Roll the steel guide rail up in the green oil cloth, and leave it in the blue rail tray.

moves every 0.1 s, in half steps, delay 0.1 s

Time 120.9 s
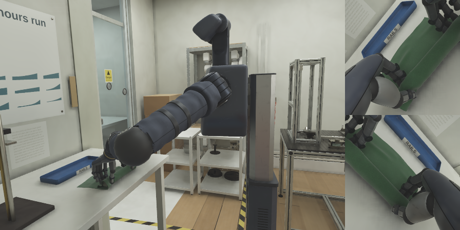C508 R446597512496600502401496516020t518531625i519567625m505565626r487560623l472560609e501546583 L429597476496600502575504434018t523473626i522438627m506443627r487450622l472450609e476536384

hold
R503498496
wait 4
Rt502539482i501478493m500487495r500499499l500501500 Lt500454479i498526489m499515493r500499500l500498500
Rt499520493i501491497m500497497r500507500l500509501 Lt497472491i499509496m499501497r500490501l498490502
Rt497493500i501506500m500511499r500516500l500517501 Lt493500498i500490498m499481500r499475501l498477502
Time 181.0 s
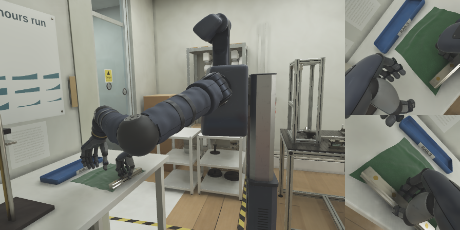C508 R446598488500600500404500529018t517528624i520563626m503559626r487556622l472556609e490544559 L427575461507600494575491434053t515487624i521419625m504419625r487419622l472417609e480527376

Rt499498499i500504499m500504499r500504500l500505500 L472510525503502505500e482506519
R502498500t499495500i500507500m500509500r500512500l499511500 L470512527503504505500
R502486502t499488500i500514500m500515500r500516500l500516500 L467512530503504505500
R500470502t499487500i500513500m501516500r500519500l499516501 L467512532505502505500
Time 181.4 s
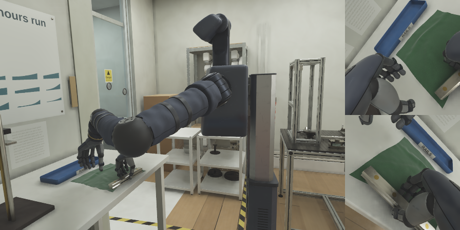C508 R446598488500600500404500529027t516524624i520568625m503565626r487563622l472562610e490544559 L421578466505600496573494432053t515487624i521419625m504419625r487419622l472417609e476529381

R496456507t499492500r500512500l500515500e490474510 L467512530503502505500
R492450517500498500500l501509499 L467514530503502505500
R478462547500496500500 L469516532504502503500
R462480576500496500500 L471516533502502502500
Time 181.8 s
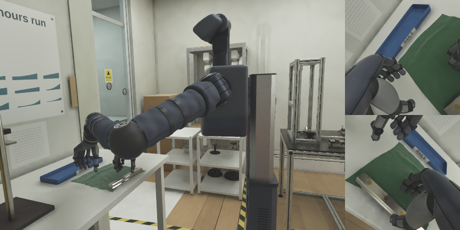C508 R445590489500600500404500528053t515513624i521581625m504581626r487580622l472582610e489539561 L414581473502600499572498431053t515487624i521419625m504419625r487419622l472417609e471533387

R455492591500494500500 L472516535502502502500
R455496593500494500500e520478571 L474518536
R455496591500494500500e521478566 L475520534
R456498585500496500500e521480557 L475518534502500502500
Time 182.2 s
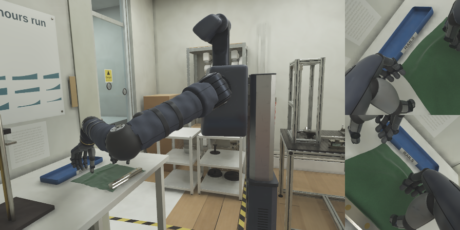C508 R438587505500600500403500525054t515512624i520581625m504581626r487581622l472583609e492535576 L409584479501600500571499430053t515487624i521419625m504419625r487419622l472417609e467536395

R455506572500496500500 L475520534
R452512557 L475518534
R451516541 L478516530
R455520530 L481514525
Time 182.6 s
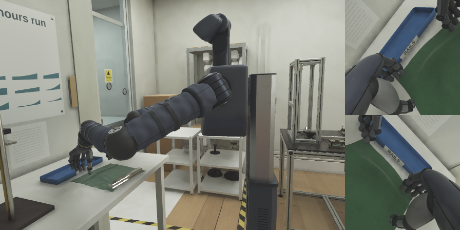C508 R426588523500600500402500521054t515512624i520581625m504581626r487581622l472583609e496533585 L402589488500600500571500430053t515487624i521419625m504419625r487419622l472417609e464539404

R465520519 L485514522
R475514513 L488512518
R486508507 L494506511
R495502503
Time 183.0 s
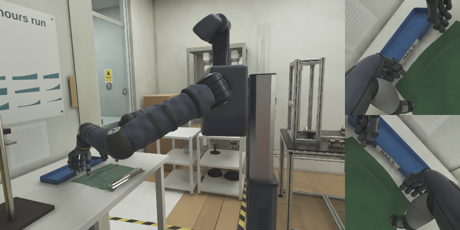C508 R418592528500600500402500522054t515513624i520581625m504581626r487581622l472583609e495534584 L399592492500600500571500430053t515487624i521419625m504419625r487419622l472417609e462540410

L500500500
hold
hold
R504508503 L500508500
